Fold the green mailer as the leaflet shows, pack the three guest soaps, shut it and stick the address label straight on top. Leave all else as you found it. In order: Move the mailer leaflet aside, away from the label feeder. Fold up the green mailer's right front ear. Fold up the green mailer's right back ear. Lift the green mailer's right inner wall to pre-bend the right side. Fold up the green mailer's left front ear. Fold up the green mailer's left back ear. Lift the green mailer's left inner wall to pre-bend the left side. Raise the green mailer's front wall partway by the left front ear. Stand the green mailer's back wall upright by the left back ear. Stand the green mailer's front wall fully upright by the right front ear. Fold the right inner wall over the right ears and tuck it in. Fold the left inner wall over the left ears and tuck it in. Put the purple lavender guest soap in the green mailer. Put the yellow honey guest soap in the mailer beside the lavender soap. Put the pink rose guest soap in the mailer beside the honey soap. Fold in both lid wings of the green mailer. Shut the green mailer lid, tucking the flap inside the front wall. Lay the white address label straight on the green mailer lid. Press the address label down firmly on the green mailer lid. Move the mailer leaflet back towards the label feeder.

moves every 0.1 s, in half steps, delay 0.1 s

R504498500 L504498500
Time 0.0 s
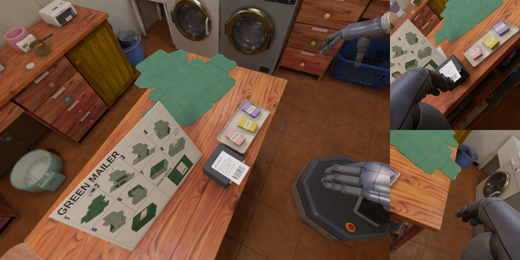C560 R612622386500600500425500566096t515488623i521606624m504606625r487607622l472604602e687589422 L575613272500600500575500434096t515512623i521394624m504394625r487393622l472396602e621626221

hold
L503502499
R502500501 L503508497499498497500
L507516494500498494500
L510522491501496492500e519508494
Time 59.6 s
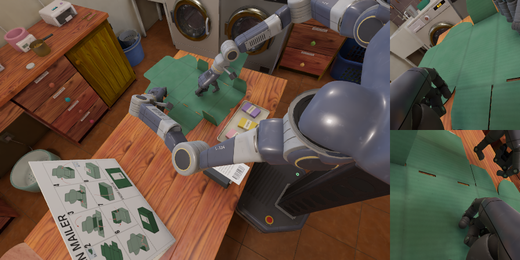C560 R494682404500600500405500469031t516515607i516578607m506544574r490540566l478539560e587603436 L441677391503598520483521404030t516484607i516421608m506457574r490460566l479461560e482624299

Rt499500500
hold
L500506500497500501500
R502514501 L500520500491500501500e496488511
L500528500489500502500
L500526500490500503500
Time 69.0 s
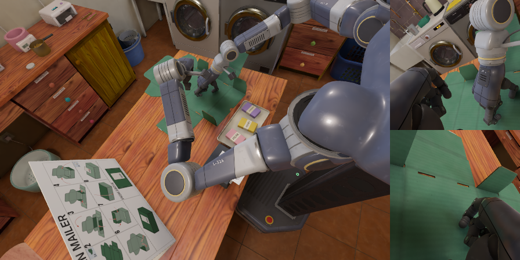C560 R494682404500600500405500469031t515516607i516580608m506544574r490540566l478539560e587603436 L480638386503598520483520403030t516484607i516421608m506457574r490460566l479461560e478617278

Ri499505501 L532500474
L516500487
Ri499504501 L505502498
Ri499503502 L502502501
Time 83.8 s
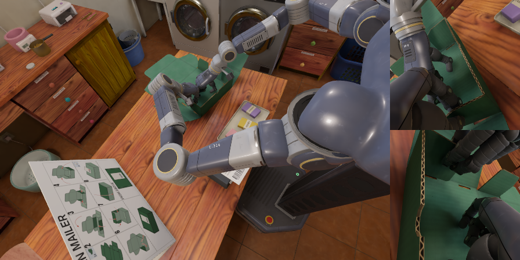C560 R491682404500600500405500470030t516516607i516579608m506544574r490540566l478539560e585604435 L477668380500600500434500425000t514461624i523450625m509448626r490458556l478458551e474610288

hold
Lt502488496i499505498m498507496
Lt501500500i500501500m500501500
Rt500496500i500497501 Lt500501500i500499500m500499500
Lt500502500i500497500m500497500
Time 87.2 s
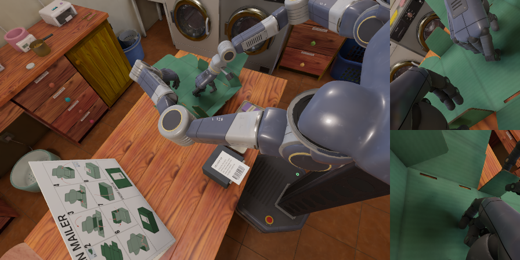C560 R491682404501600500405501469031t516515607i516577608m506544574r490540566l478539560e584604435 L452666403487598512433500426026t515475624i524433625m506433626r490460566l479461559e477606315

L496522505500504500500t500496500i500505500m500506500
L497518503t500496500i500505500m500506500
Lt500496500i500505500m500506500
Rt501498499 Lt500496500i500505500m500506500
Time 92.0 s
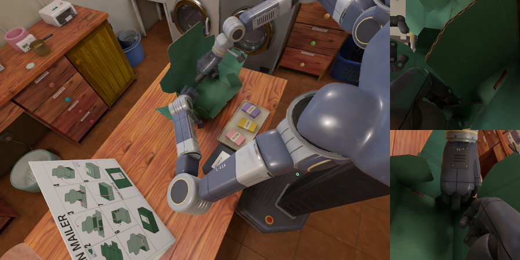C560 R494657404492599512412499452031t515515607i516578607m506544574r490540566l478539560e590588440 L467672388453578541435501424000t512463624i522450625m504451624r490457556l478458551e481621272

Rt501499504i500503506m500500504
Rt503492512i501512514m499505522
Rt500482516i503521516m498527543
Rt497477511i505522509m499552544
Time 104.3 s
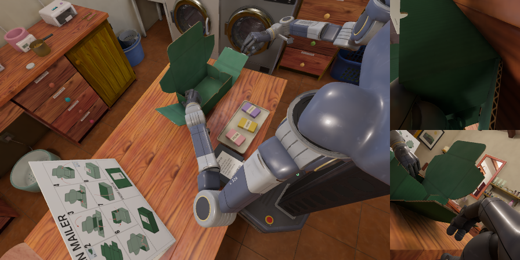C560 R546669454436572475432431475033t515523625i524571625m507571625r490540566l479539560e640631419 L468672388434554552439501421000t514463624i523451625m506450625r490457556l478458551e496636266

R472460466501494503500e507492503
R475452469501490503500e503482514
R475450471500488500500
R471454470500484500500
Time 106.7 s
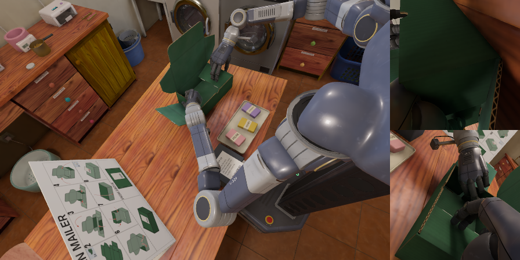C560 R512665418494600493435490424066t515507625i524587625m506587625r490540566l479539560e604603440 L468672388434554552439501421000t514463624i523451625m506450625r490457556l478458551e496636266

hold
hold
hold
R495500490508502495500t500507500i500491500m500500499
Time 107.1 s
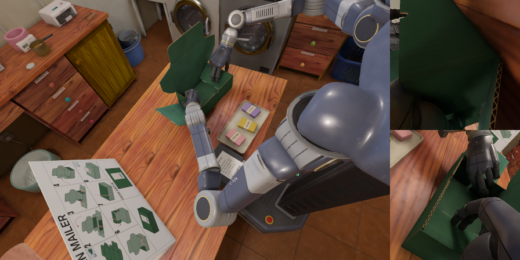C560 R512666419498600497435496424066t515507625i524587625m506588626r490540566l479539560e603602441 L468672388434554551439500421000t514463624i523451625m506450625r490457556l478458551e496636266

R490498481515502489500t500511499i500488500
R490500486518500486500t500510500i500501500
R498504495519500484500t500510500
R503504499516500485500t500504500i500496500m500496500
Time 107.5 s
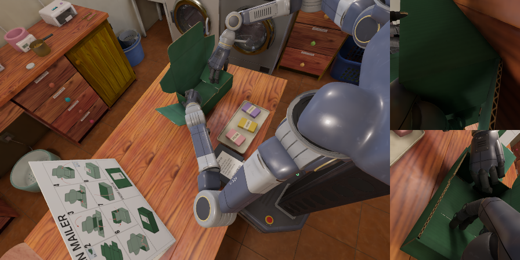C560 R511666417506600508435510425055t515515625i524582625m506588625r490540566l479539560e596595441 L468672388434554551439500421000t514463624i523451625m506450625r490457556l478458551e496636266

R502506501514500486500t500505499r500500498l500500498
R504508501513500488500t500506499i500490500m500495500r500500497
R503504503515500489500t500504499l501501498e476476495
R505504504512500490500t500504499i500493499m500497500
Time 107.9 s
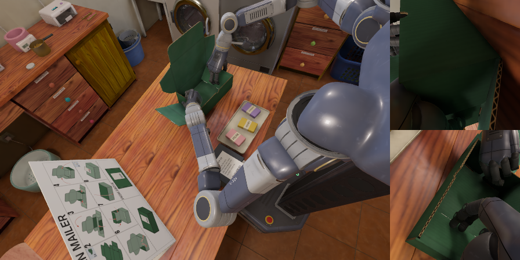C560 R512667418516597518436524427047t515520624i524580626m506583625r490540564l478539558e590590440 L468672388434554551439500421000t514463624i523451625m506450625r490457556l478458551e496636266

R505504504509500493500t500504500i499493499m500497500
R505506504t500503500i499493499l500500499
R505504504t500503500i499493500m500498500
Ri500493500m500497500
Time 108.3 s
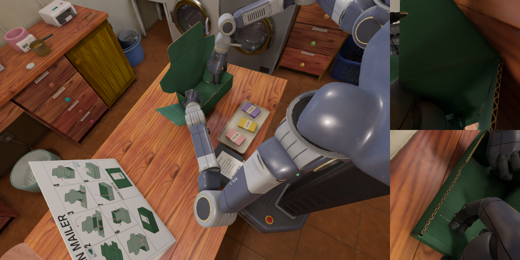C560 R513668419520595523437531428040t515524624i523577625m506580625r490540563l479540557e589589440 L468672388434554551439500421000t514463624i523451625m506450625r490457556l478458551e496637266

Rt500502500i500493500
Rt500503500i500492499m500497500
R502500501
Rt500503500i499492499m500498500
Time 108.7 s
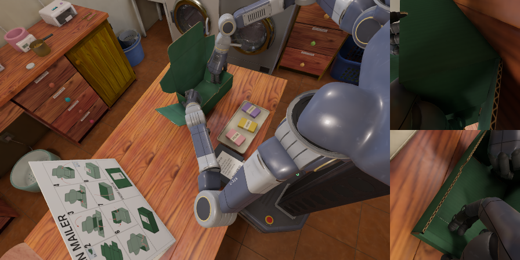C560 R513669419520595524437531429035t515526624i524574626m506577625r490540563l479540557e589589440 L468672388434554551439500421000t514463624i523451625m506450625r490457556l478458551e496636266

Rt500503499m500498499
Rt500503499m500498500 L501500498500500500500
Rt500504499i500494499m500498500
Ri500494499
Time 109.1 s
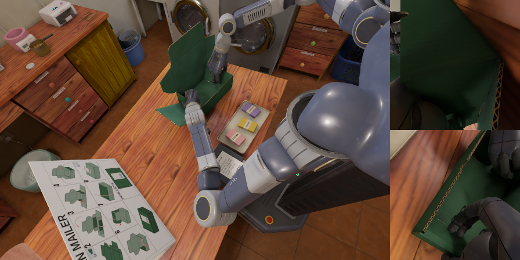C560 R513669420520595523437531429031t515527623i524571625m506575625r490540563l479540557e589589440 L468672388435558550439500421000t514463624i524450625m506450625r490457556l478458551e495636266

Rt500506499m500498500 L501502498
Rt501508498i499494499m500498499r500501499
Rt501509498i499493499m500497499l500500499
Rt501510498r500501499 L501508498502500505500
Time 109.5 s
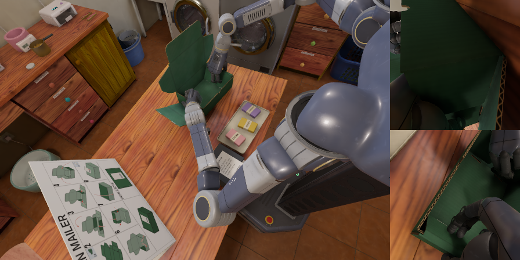C560 R513669420520595523437531429029t515528623i524570625m506572624r490541562l479540556e589589440 L468672388434555551439501421000t514463624i523451625m506450625r490457556l478458551e496636266

Rt501511498i499492499m500497500r499500499 L500518496506500511500
R500502496t501513497i499492498m500497500r499500498l500501499 L500528494510502514500
Rt501514496i499491498m500496499l500501498 L500532494506502513500
Rt501514496i499491498m500496499r500501498
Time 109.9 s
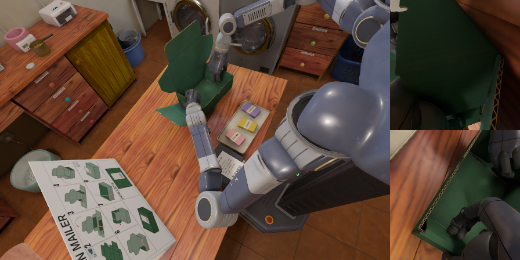C560 R513669420520595524437531429023t515530623i523567625m506569624r490541561l478540555e589589440 L468671388432552553439501421000t514463624i523451625m506450625r490457556l478458551e497636265

Rt502511497i500493499m500498500r500501497l500501498
Rt501507499i500496500m500502501l500501498
R499502497t502510498i500496499m500501501
R501502498t502520493i499491497m500496498l501500500
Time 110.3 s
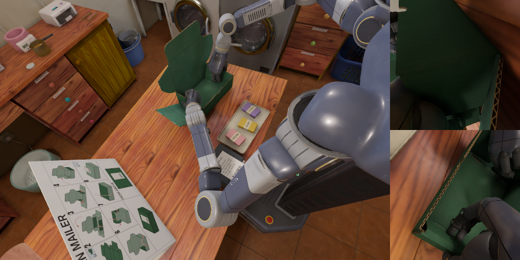C560 R513669420520595523437531429022t515529624i524565626m506568624r490542558l478542553e589589440 L467672388433553552439500421000t514463624i523451625m506450625r490457556l478458551e496637266

R502504501t503522493i499490497
R504504501t503523492i498488497m500494498
R506504502t503523492m500493498
R505506504t503523491i498486496m500492498
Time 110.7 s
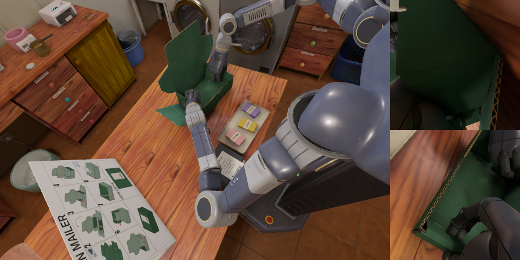C560 R513669420519595523437530428020t515532623i524566626m506568624r490542558l478541553e590589440 L467672388433553552439500421000t514463624i523451625m506450625r490457556l478458551e496637265

R505506504498500499500t503524491m500491497
R507506505491500507500t503525490i498485495
R509504505482500514500
R509502505478498519500t503526489i498483495m500489496l500500499
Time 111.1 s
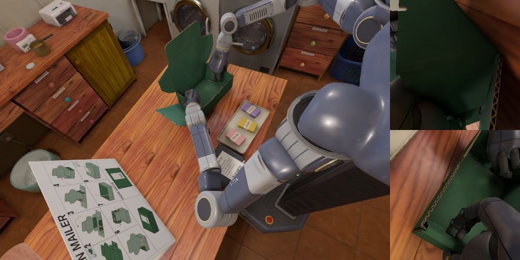C560 R514669421515597518436523427018t515533623i524566626m506567624r490542558l478541553e595593441 L467672387433553552439501421000t514463624i523451625m506450625r490457556l478458551e497637266

R507502505478498517500
R504502501488500510500t504525490i497481494m499488496r500501499e523520500
Rt504526489i496479492m499488495
hold
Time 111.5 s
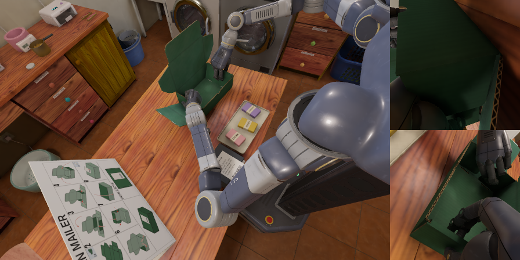C560 R515669421504600505434507425013t515537622i524565626m506565624r490543557l478541552e601598441 L467672388433553552439500421000t514463624i523451625m506450625r490457556l478458551e496637265

Rt505526488m500488495r500500499
R497502497
Rt505524489i498486495m500493498r500500499l500500499
R496502494501500498500
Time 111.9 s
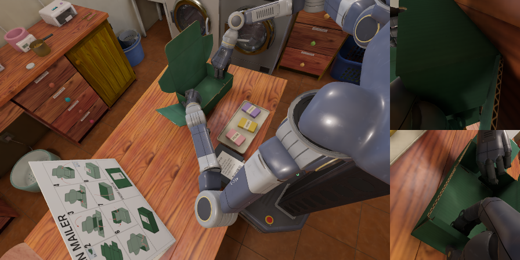C560 R515669422505600506434508425004t515540621i522559624m506559621r490543556l478541551e601598441 L468672388433553552439500421000t514463624i523451625m506450625r490457556l478458551e496637266

R495506492511498489500
R493508491520498482500t504525488
R495508492516498487500
hold
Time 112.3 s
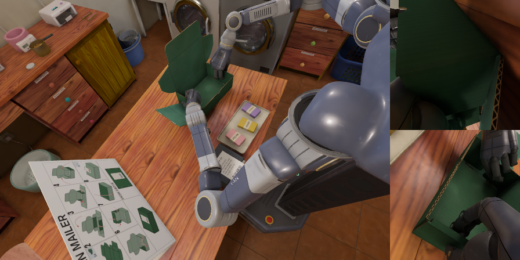C560 R515669421513598515436519426004t515539622i522558624m506559622r490543556l478541551e596594441 L468672388433553552439500421000t514463624i523451625m506450625r490457556l478458551e496636266

hold
hold
hold
hold
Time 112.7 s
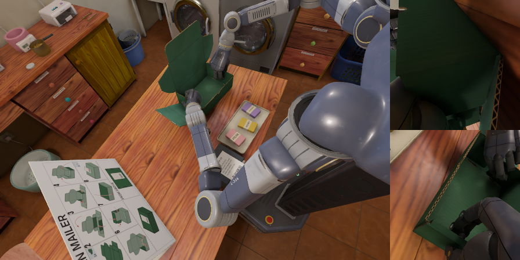C560 R515669421513598516436520426004t515539622i522558624m506558622r490543556l478541551e595594441 L468672388433553552439500421000t514463624i523451625m506450625r490457556l478458551e496636266

R497514497
R499522497
R500526500
R502532501
R501534503
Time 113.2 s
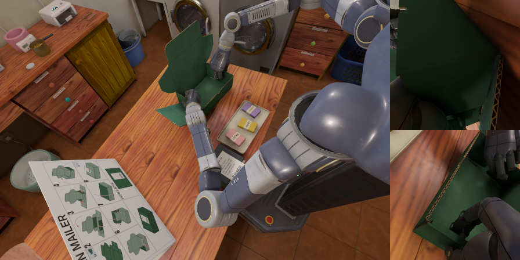C560 R515670421513598515436520426004t515538622i522557624m506558621r490543556l478541551e596595441 L467672388433553552439500421000t514463624i523451625m506450625r490457556l478458551e496636266

R503534503e494508498
R505534504
R505536504
hold
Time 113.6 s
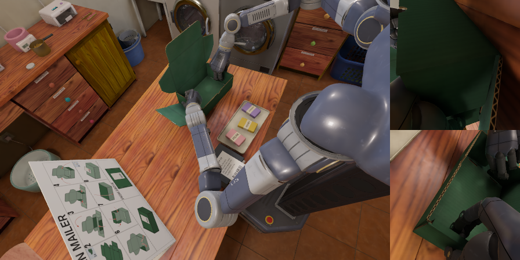C560 R514670421512598516436520426004t515538622i522556623m506557621r490543555l478541550e595594441 L467672387433554551439500421000t514463624i523451625m506450625r490457556l478458551e496637266

hold
hold
hold
hold
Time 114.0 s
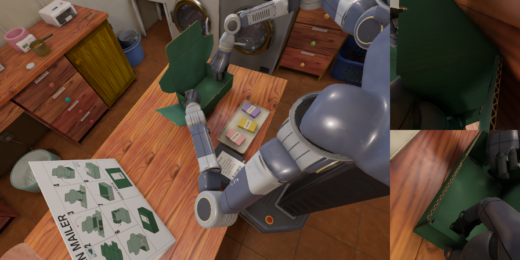C560 R514671421512598516436520426004t515537622i522556623m506557621r490543554l478541550e595594441 L467672387433554551439500421000t514463624i523451625m506450625r490457556l478458551e496637266

hold
R505536504
R506538507t503523490i500490497m500499500
R506538507t502519493i500493498m500501501
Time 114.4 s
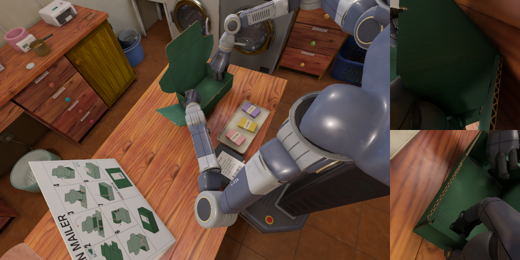C560 R514671421512598516436520426004t516537622i522556623m506557621r490543554l478541550e595595441 L467672387433554551439500421000t514463624i523451625m506450625r490457556l478458551e496637266

Rt502516494i500494498m500502501
Rt501515495i499495499m500503502
Rt501514495i499496499
Rt501513496i499497500m500502501
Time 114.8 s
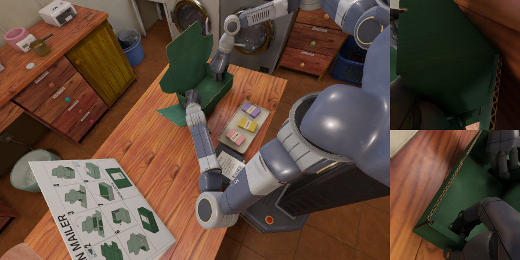C560 R514672421512598517436520426007t516536623i523555624m506559622r490543553l478541550e595595441 L468672387433554551439500420000t514463624i523451625m506450625r490457556l478458551e497637266

Rt501513496
R508530507t501512496i500498499m500501500 Lt502482494i498508497m499509496
R507522505m500501500 Lt501494498i499503499m500503498
R506510502497500497500t501512496 Lt500501500i500499500m500499500
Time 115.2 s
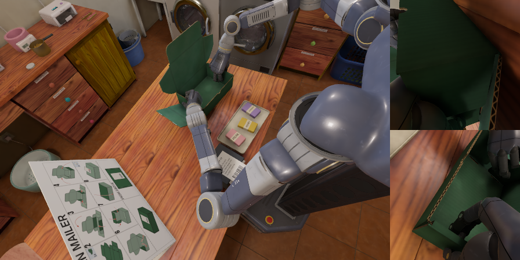C560 R514672421512598517437521426008t516535623i523556624m506561623r490543552l478541550e595595441 L468672387433553551440500420000t514464624i524451625m507450626r490457556l478458551e497638266

R504502501 Lt500502500i500498500m500498500
R502496501497500497500i499495499m500499500 L498526499t500502500i500496500m500496500
Rt501511497 L502504501509504505500t500503500i500495500m500495500
R500498500i499493498 L508476501511502498500t500511500i500486501m500485500r500502503l501502503
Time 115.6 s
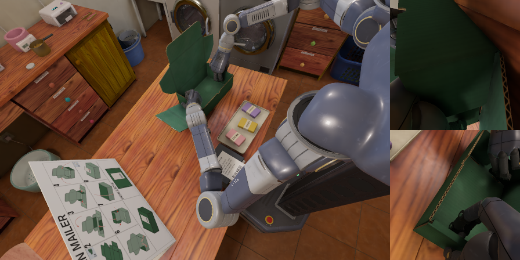C560 R514671421513598517437522425007t516537623i523558625m506560623r490543554l478541551e595594441 L468672387434555551439501421006t514467624i524447625m507446625r490457556l478458551e496637265

Rm500499500 L511446494516500487500t501512500i500487500r500501503l501503504
Ri499492497 L514428480513500477500t501508500i500490500r500502506l500501504
Rt500511496 L518428470509502471500t501500500r500501504l500501502
L518432464508502467500t500496500l500500502e474438460
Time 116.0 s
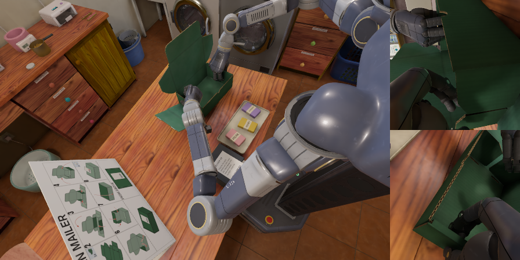C560 R514671421513598517437521425007t516537623i524558625m506560623r490543555l478541551e595594441 L471659384444561556441517421029t515477624i524434625m507433625r490459561l478460555e491627259

L509440459507500466500r500500502e489446457
L499450452506500468500r500500502l500500502e506466457
L480464441507500466500t500499500r500500502
L462472430507500464500r500500502l501500502
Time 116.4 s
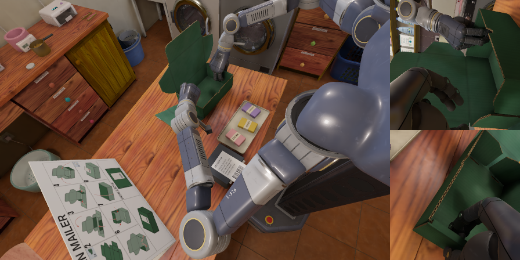C560 R514671421513598516437521425007t516537623i524557625m506560623r490543555l478541551e595594441 L470648373461571558448535422025t515474624i524433625m507433625r490459564l478460557e493620249

L456478425507502464500r500500502
L456480425507502466500e531514480
L455484427505500465500l500500501e516502485
L457490432505500465500e507500492
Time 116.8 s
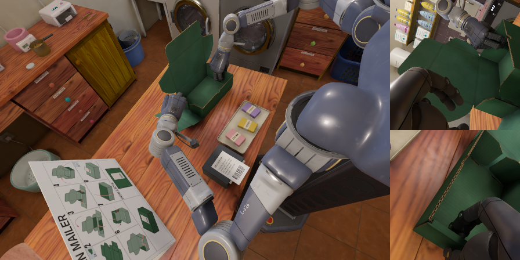C560 R514671421513598517437521425007t516537623i524557625m506559623r490543555l478541551e595594441 L461644357480576562459551425025t515474624i524433625m507433625r490459566l479460559e501624243

L466506444505500465500l500501501e502504501
L472524455505500465500e499508508
Rt501511496 L476538463506500468500e498514516
L476548467505500470500e495516519
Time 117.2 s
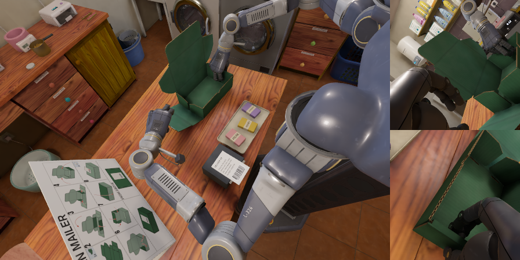C560 R514671421513598517437521425007t516537623i524557625m506559623r490543555l478541551e595594441 L454648346500575566473563427025t515474624i524433625m507433625r490459566l478461560e502626244

L478556472502500477500e491516522
L483560478502500484500e491514524
L487552484502500488500
L492540488501500492500
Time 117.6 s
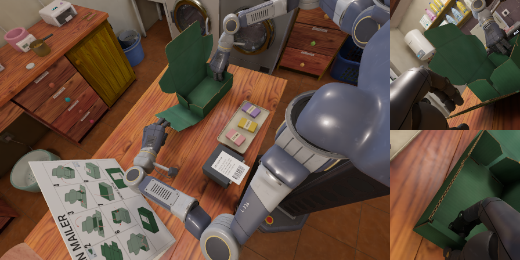C560 R514671421513598517437521425007t516537623i524557625m506559623r490543555l478541551e595594441 L450660341511573568483568429025t515474624i524433625m507433625r490459566l478461560e500629249

L498520493500500496500
L501504498
R503500499
hold
